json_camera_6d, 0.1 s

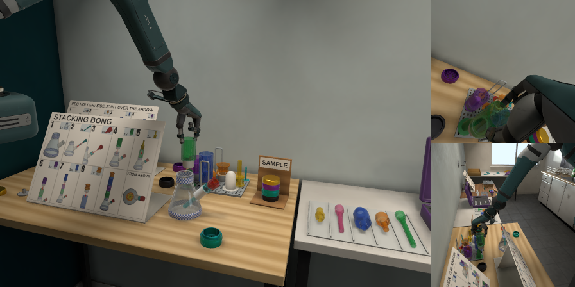R -90 -17 1094, -5 96 26, 68 -16 71, 28, tips 15 16 124, 15 75 125, 6 43 66. Base. Camera 466, 2 -96 -27
{"arm": {"position": [-0.090, -0.017, 1.094], "rotation": [-0.728, -0.213, 0.651, 0.684, -0.157, 0.713], "gripper": 0.028, "thumb": [0.015, 0.016, 0.124], "index": [0.015, 0.075, 0.125], "middle": [0.006, 0.043, 0.066]}, "base": [0.000, 0.000, 0.000]}

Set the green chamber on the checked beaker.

{"arm": {"position": [-0.090, -0.022, 1.044], "rotation": [-0.722, -0.192, 0.664, 0.685, -0.064, 0.726], "gripper": 0.013, "thumb": [0.016, 0.028, 0.122], "index": [0.017, 0.062, 0.123], "middle": [0.006, 0.043, 0.064]}, "base": [0.000, 0.000, 0.000]}
